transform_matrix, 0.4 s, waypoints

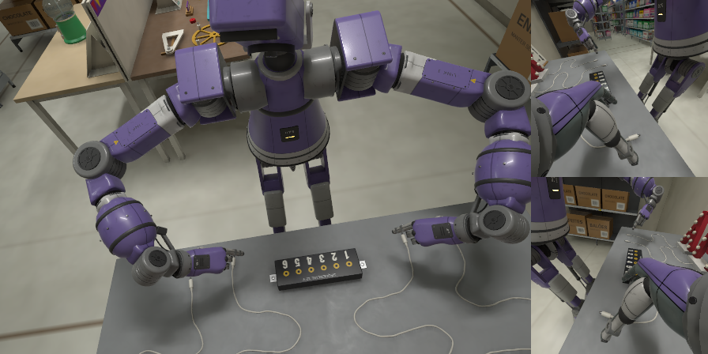R 308 -245 121, -45 6 -89, 12 99 0, 71, tips 15 -12 123, 15 104 124, 6 44 74, -10 40 66. L 321 291 121, -45 2 -89, 3 100 0, 71, tips 15 12 123, 15 -104 124, 6 -43 74, -10 -40 66. Base. Camera 736 -30 941, -64 -6 -77, 9 98 -15
right matrix: -0.884 0.117 -0.452 0.308 0.102 0.993 0.056 -0.245 0.455 0.003 -0.890 0.121; gripper: 0.071; thumb: 0.015 -0.012 0.123; index: 0.015 0.104 0.124; middle: 0.006 0.044 0.074; ring: -0.010 0.040 0.066
left matrix: -0.891 0.032 -0.453 0.321 0.028 0.999 0.016 0.291 0.453 0.001 -0.891 0.121; gripper: 0.071; thumb: 0.015 0.012 0.123; index: 0.015 -0.104 0.124; middle: 0.006 -0.043 0.074; ring: -0.010 -0.040 0.066
base: 0.000 0.000 0.000

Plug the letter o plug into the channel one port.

right matrix: -0.884 0.117 -0.453 0.307 0.102 0.993 0.056 -0.246 0.456 0.003 -0.890 0.072; gripper: 0.044; thumb: 0.015 0.005 0.122; index: 0.015 0.081 0.112; middle: 0.006 0.043 0.074
left matrix: -0.890 0.029 -0.456 0.319 0.019 0.999 0.026 0.290 0.456 0.014 -0.890 0.072; gripper: 0.044; thumb: 0.015 -0.005 0.122; index: 0.015 -0.081 0.112
